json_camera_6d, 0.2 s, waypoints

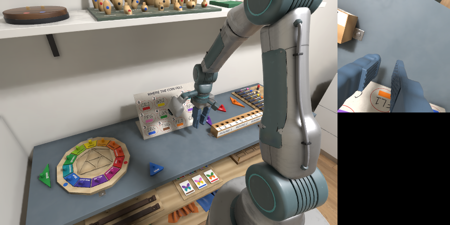R 127 54 859, -5 82 57, -83 29 -48, 22. Base. Camera 1467, 1 -80 -59
{"arm": {"position": [0.127, 0.054, 0.859], "rotation": [0.557, 0.495, -0.667, -0.829, 0.286, -0.480], "gripper": 0.022}, "base": [0.000, 0.000, 0.000]}

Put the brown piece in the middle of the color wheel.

{"arm": {"position": [0.193, 0.048, 0.869], "rotation": [0.546, 0.491, -0.679, -0.837, 0.293, -0.462], "gripper": 0.022}, "base": [0.000, 0.000, 0.000]}
